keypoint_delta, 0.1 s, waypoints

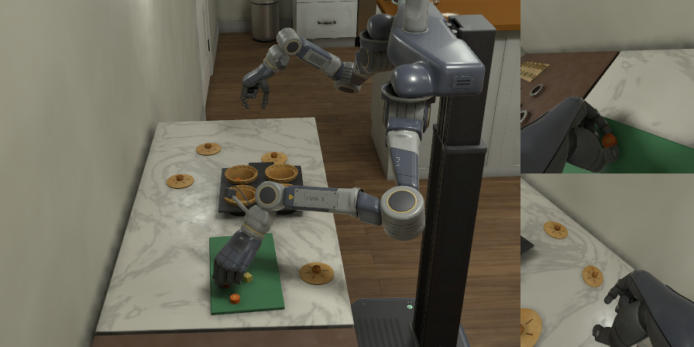R -45 868 1984, 0 100 0, -100 0 0, 21, tips 15 21 125, 16 72 125, 6 43 74, -10 40 66, -21 39 60. L -116 994 1242, -18 97 14, 61 0 79, 8, tips 15 -30 125, 15 -64 125, 6 -43 75, -10 -40 66, -21 -39 59. Base. Camera 1021, -2 49 87, 100 3 0

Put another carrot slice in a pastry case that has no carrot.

R500500500495500500504500500t500500500i500500500m500500500r500500500l500500501 L500499500496500493506500506t501493498i501506498m500500497r500500498l501500498 B500500500
